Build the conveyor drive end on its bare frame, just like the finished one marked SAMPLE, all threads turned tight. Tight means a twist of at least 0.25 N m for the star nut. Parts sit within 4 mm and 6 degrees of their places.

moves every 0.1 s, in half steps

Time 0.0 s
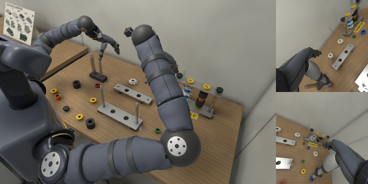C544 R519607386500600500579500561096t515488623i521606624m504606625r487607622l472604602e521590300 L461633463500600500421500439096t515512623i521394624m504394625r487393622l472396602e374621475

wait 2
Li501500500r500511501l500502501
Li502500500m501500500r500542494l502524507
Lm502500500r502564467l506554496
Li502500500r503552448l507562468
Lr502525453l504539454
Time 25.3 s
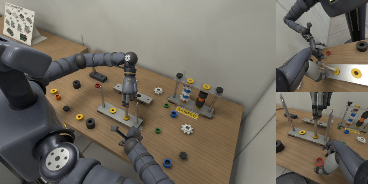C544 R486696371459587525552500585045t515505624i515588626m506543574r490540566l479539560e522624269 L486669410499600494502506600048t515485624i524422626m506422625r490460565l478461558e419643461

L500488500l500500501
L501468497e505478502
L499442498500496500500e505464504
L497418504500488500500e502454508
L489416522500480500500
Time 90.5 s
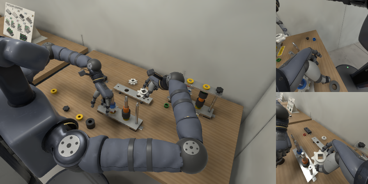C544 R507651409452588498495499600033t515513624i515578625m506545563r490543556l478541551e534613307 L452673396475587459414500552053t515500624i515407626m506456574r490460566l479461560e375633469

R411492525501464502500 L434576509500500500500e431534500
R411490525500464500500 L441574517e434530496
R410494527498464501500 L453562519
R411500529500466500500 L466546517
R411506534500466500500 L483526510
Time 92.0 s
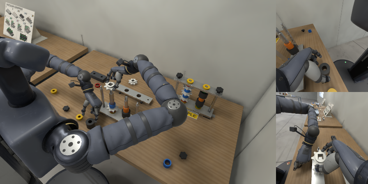C544 R466654423460587473443499582033t515513624i515578625m506545563r490543556l478541551e529614343 L437693400475587459414500552047t515495624i515410625m506456574r490460566l479461560e358642467

R502544499502502499500t500514499i501485498 L499546498t500488500i500513500
R502542499t501513499i502486498 L500544500t500489500i500513500
R500538500t501512499i502487498 L500530500t500501500i500501500
R498534501i502488499 L500516500t500496500i500504500m500500499r500500499l500500499
R500546500t501512499e501520502 Lt500493499i501507499m500500497r500500497l500500497
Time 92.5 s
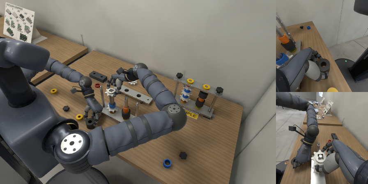C544 R466665423460588474443499582034t515512624i516578625m506545563r490543556l478541551e530620343 L437703400474587458414500552031t515485624i515422625m506456574r490460566l479461560e358647466

R502562499500498500500i501489499e501524502 L500502500t501489499i501510499l501500497
R502570499t501511499e500534504 Lt501489499i501511499m500500497r500500497
R499568498500498500500e498532505 Lm500500497r500500497l501499497
R499552498e497526504 Lm501500497e498504501
R500532500 Li501510498m501500497r500500497
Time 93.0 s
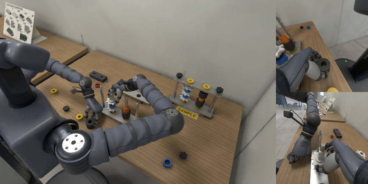C544 R466682423460588473442499582034t515512624i516578626m506545563r490543556l478541551e529627345 L437703400475587458414500552027t515482625i515424626m506456569r490460561l479460555e358647466

R502516499i500489498 Lm500500497r500500497l500500498
hold
Lm500500497r500499497l500500498
R500500500
Rt500508499i501492499
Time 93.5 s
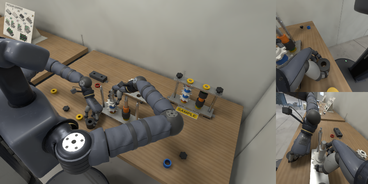C544 R466684423460588473442499582034t515512624i515578625m506545563r490543556l478541551e529629345 L437703400475587459414500552027t515482625i515425625m507456564r491459557l479460552e358647466

Rt500503500i500497500 Lm500499498r499499499l500499499
Rt500499500i500501500
Rt500498500i500502500
Rt500497500i500503500 Lr500498499l500499499
Rt500495500i500504500
Rt500494500i500508500m500499505r500498504l500500503
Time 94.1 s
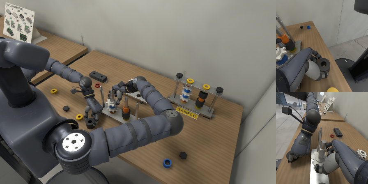C544 R466684423460588473442499582041t515508624i515583625m506545563r490543556l478541551e529629345 L437703400475587459414500552027t515482625i515425625m507455563r490457556l478458551e358647466

Rt500496500m500500506r500499503l500499503
Ri500504500m500500506r500498507l501498506
Rm500500506r500499504l500499503
Rm500499505r500500504
Rm500499504r500500502l500500502
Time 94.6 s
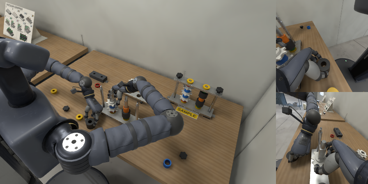C544 R466684423460588473442499582046t515505624i515588625m506544573r490541563l478540556e529629345 L437703400475587459414500552027t515482625i515425625m507455563r490457556l478458551e358647466

R500496500r500500502
R500482500m500500501r500500502
R501462502r500500502l500500502
R505436509500498500500r500499501
R510416513500496500500r500499501l501500501e496460509 L500496500
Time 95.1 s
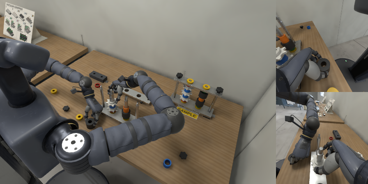C544 R467673424460588473442498581046t515505624i515588625m506544574r490541566l478540559e529625345 L437703400474587459414500552027t515482625i515425625m507455563r490457556l478458551e358647466

R518406511500494500500e495452507 L502474499
R528404501499494498500 L503448496e501476506
R542414481499494498500 L510424492499498498500e505462509
R554428461500494500500 L515408489499496498500e512452509
R563454440498494501500 L522404490500496500500
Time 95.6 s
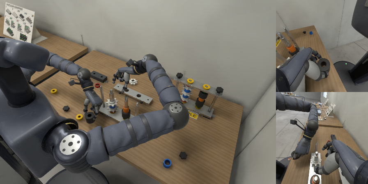C544 R478651419462588471437499578046t515505624i515588625m506544574r490540566l479540559e530614341 L439685398476588458413501550028t515482625i515425625m507455563r490457556l478458551e359639468

R566478426498494501500 L528404493501494502500
R565502420 L537408497500494500500
R562516418 L547412501500492500500
R559522417500498500500e511514416 L556420510498490501500
R560528418e505512419 L564426517498490501500
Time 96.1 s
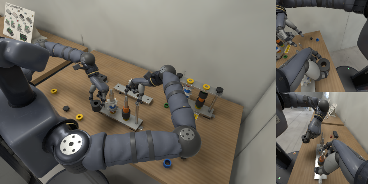C544 R495653397463588470435499576046t515505624i515588625m506544574r490540566l479540559e535618319 L451662399479587456410500544028t515482625i515425625m507455563r490457556l478458551e369628469

R556536420497496499500e501514424 L571436520500488500500
R554546424 L577442523500488500500
R551554428 L580446524500488500500e559468490
R550562433500498500500 L581450526500488500500e553464489
R543572442 L584468527502488499500e558478486
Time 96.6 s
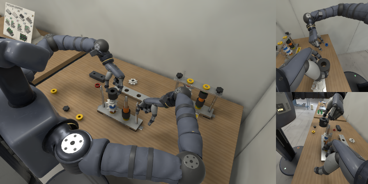C544 R509668378463588469434499575046t515505624i515588625m506544574r490540566l479540559e534623300 L473647406483587454406499533028t515482625i515425625m507455563r490457556l478458551e384619467

R538580449 L584486527502488499500e557492484
R533586456 L568506524500490500500e545502486
R526588465 L549518518e531506490
R518574474 L525512509e519506494
R511556482
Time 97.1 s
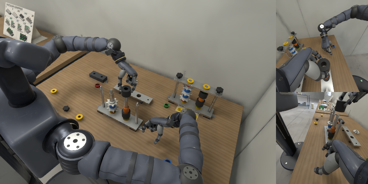C544 R517689368463587468434499575046t515505624i515588625m506544574r490540566l479540559e533629294 L487648410485587454404499528027t515482625i515425625m507455563r490457556l478458551e395619464

R505530493 L497500499
R502510499
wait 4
R498498501
R498498501
hold
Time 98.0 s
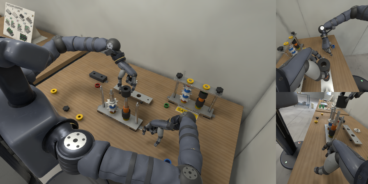C544 R517692368464588468434500575046t515505624i515588625m506544574r490540566l479540559e533631294 L487648410486587454404499528028t515482625i515425625m507455563r490457556l478458551e395619464

hold
L500516500
L501532502499500503500
L501540502
L500540500
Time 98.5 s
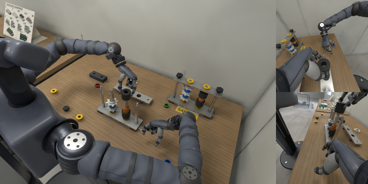C544 R517692368464588468434500575046t515505624i515588625m506544574r490540566l479540559e533631294 L487655411485587453404498528028t515482625i515425625m507455563r490457556l478458551e396623464

L499534498
L500528500
L500530500
L500538500e498512501
Re500500500 L498548501
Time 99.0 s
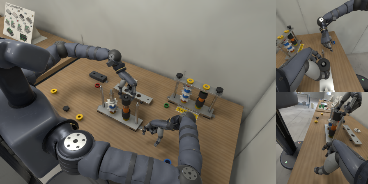C544 R517692368464588468434500575046t515505624i515588625m506544574r490540566l479540559e533631294 L487665411485587453404498528028t515482625i515425625m507455563r490457556l478458551e395627464

L498548501
L497540499
L498528501
L500512500t502489498
L500504500
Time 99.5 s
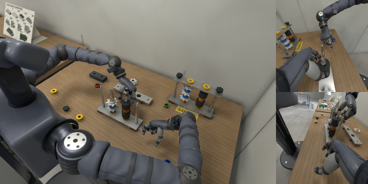C544 R517692368464588468434500575046t515505624i515588625m506544574r490540566l479540559e533631294 L487673411485587453404498528027t515482625i515425625m507455563r490457556l478458551e395631464

hold
hold
hold
Rt500499500i501503500m500500504
Rt500493501i504509501m499505523
Rt500487500i506514500m499528544
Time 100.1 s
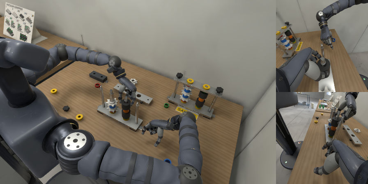C544 R517692368464588468434500575054t515500625i517595626m505544588r490540566l479540559e533631294 L487673411485587453404498528027t516482624i515424625m507455563r490457556l478458551e395631464

Rt500485499i506513499m500552545
Rt500490498i506508498m501553528
Rm501538508
Ri502502499m501518500
hold
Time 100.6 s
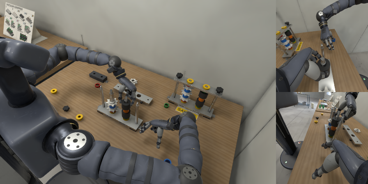C544 R517692368464588468434500575096t515488623i524602625m506605625r490540566l479540559e533631294 L487673411485587453404498528027t516482624i515424625m507455563r490457556l478458551e395631464

R503500496t500504501i500497500m500495500 Lt500492499i500507499
R515502482500498500500t500511501i500490500m500488500 Lt500497500i500503500
R532504464t500513501m500488500 Lt500501500i500499500
R549506445500498500500t500513500m500489500 Lt500502500i500498500
R559510433500496500500t500504500i500500499m500495500 L500496500t500503500i500497500
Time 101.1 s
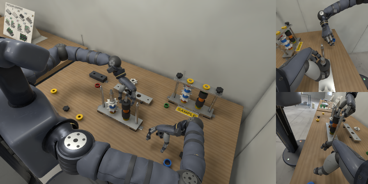C544 R526693359464588468433499574073t515503624i524592626m506591625r490540566l479540559e532631290 L487673411485587453404498528030t515484624i515422625m507455563r490457556l478458551e395631464

R563510428t500504500i500497500m500496500 L501478502t500504500i500496500
R560510432497496499500t500505500i500497500 L501458511500498500500t500512500i500489500m500501505r500502504l500501504
R549506445t500502500i500498500e497494490 L503442530500494500500t500519500i500481500m500501506r500501504l500501503
R535504460t500504500i500499500m500497500 L505442554500488500500m500500506r500502507l501502506
R518502479500498500500t500499500i500499500m500499500 L504470580500478500500m500500506l500500503
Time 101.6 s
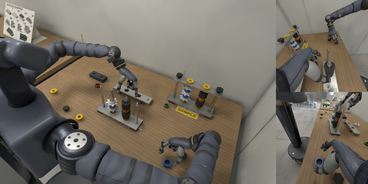C544 R539695344465587467431500573066t515507624i523589626m506587625r490540566l479540559e530630285 L488661419488587453402499522059t515503625i515403626m507456569r490459561l478460556e393626465

R505502493 L501502596499468498500m500500506r500500504l500500503
Rm500501500 L500524603499464498500r500500502l500500502
L500534603500464500500r500500502e462504510
L500536603502462499500
L502534602502462499500r500500502l501500501
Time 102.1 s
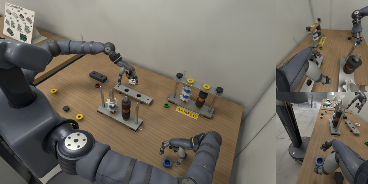C544 R539695344465587466431500572067t515506624i523588626m506588625r490540566l479540559e530631285 L488668447506587451401499488060t515505624i515402625m506456574r490459565l478460558e382628468

L499538601500462500500
L499540601502462499500
L504542598502464499500l500501501
L508546596502466499500e506510499
L512552592502466499500
